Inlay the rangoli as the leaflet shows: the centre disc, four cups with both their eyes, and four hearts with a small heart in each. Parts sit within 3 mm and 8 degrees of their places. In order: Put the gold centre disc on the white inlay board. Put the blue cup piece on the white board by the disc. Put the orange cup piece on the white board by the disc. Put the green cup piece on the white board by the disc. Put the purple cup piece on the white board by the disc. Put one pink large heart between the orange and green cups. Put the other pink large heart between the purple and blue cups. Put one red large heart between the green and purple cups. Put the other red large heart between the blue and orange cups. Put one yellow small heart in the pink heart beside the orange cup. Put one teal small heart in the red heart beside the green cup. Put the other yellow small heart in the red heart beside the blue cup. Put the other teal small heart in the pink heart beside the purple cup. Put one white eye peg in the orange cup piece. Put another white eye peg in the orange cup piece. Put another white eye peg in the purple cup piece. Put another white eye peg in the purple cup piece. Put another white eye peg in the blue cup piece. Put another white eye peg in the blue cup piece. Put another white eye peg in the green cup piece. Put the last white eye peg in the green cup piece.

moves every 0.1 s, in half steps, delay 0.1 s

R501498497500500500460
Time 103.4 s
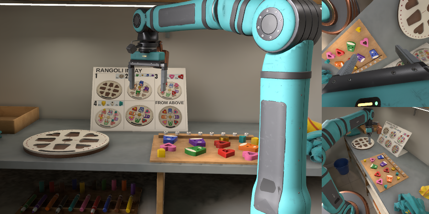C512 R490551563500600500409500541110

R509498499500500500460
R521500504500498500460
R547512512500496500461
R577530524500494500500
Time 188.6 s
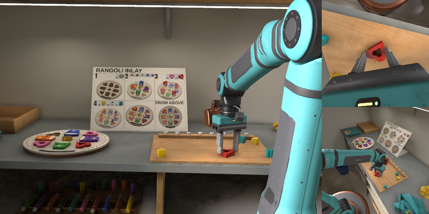C512 R560602547500600500408500460052

R501500497500500500490
R501498497500500500490
R499488498502500499490
R496476500
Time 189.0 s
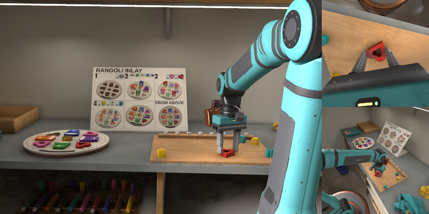C512 R560602547500600500408500460052

R480460505500496500500
R456452512500492500500
R417454524500486500500
R381464534500480500500
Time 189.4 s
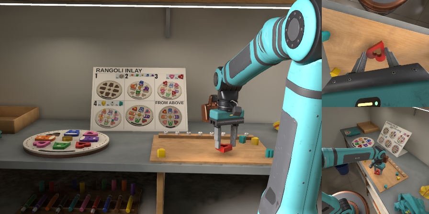C512 R555596549501600500409501457052

R349476543498474501500
R329486548499470503500
R317494553499468503500
R313498553501468502500
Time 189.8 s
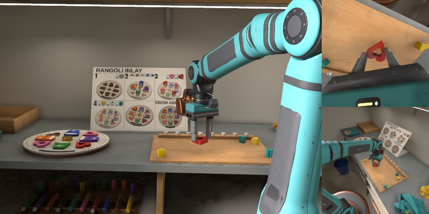C512 R531593556501600500417501445052

R311498554501468502500
R310500552499468503500
R311498554499468503500
R313500553499468503500
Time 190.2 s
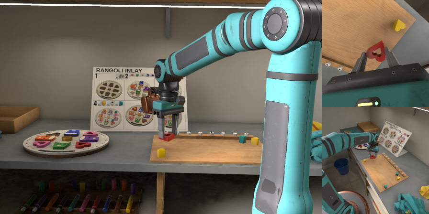C512 R502593565501600500427501431052

R313498553499468503500
R313498553501468502500
R313498553501468502500
R313500553501466502500
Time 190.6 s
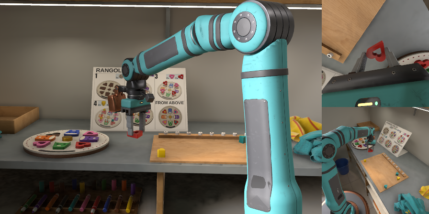C512 R477592572501600500439500421052

R313500553499468503500
R314500555499468503500
R314498555499468503500
R314500555501468502500
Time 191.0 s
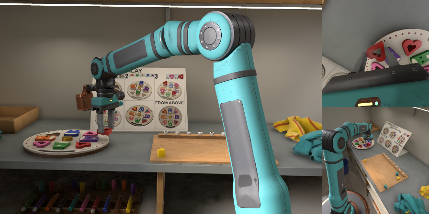C512 R444593582501600500455500411052

R314502555501466502500
R316506554501468502500
R327510549501470502500
R347512544501474502500
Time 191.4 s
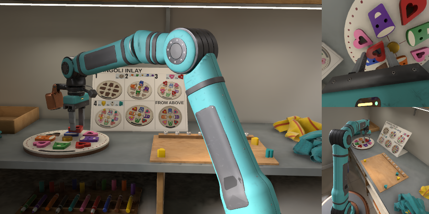C512 R416593590501600500471500404052

R381510534501480502500
R417508524500484500500
R454502513
R480500505
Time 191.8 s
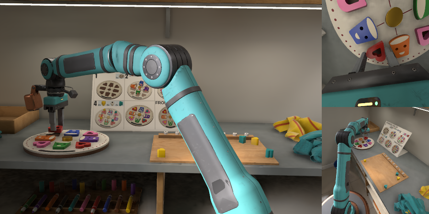C512 R399595595501600500481500402052

hold
R499498498501500502500
hold
hold
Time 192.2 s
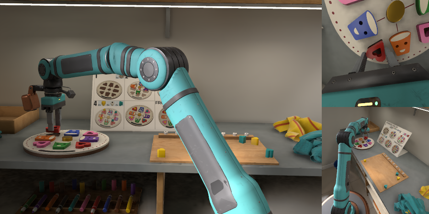C512 R399595595500600500481500402052

hold
R501504497
R499512498
R499518498
R499518498
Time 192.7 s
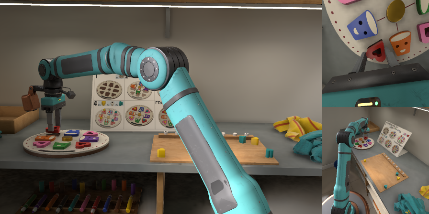C512 R398597595500600500481500402052

R501516497
R501514497
R501510497
R501506497
